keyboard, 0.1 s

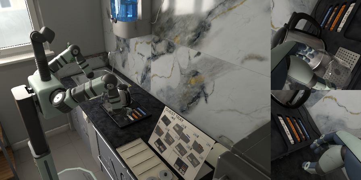R -79 977 1276, 14 97 20, 52 -25 82, 32, tips 13 17 105, 20 62 106, 5 61 105, -8 34 55. L -264 983 1540, 0 100 1, -96 1 -27, 72, tips 12 5 104, 18 -79 105, 3 -81 105, -11 -78 102. Base. Camera 1928, -1 50 86, 100 3 0

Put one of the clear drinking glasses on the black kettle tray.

L> d16 r1 s16 x15
